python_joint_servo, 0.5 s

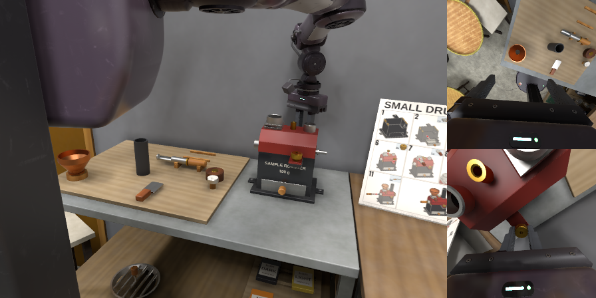R joints 87 45 -105 47 -75 10 140, 588 -448 148, 0 0 -100, 72 70 0, 25. L joints 139 40 -129 111 -74 31 152, 465 212 352, 0 0 -100, 0 -100 0, 110. Torso joints 836. Base. Camera -337 -254 439, 93 5 -36, 6 -100 2
right.servo_j([1.525, 0.779, -1.839, 0.824, -1.315, 0.176, 2.441])
right.gripper.move(0.025)
left.servo_j([2.419, 0.706, -2.255, 1.929, -1.285, 0.542, 2.655])
left.gripper.move(0.110)
torso.move(0.836)
base.move(0.000, 0.000, 0.000)

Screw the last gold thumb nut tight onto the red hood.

right.servo_j([1.516, 0.790, -1.800, 0.828, -1.333, 0.155, 2.553])
right.gripper.move(0.020)
left.servo_j([2.419, 0.707, -2.254, 1.933, -1.284, 0.540, 2.659])
base.move(0.000, 0.000, -0.001)
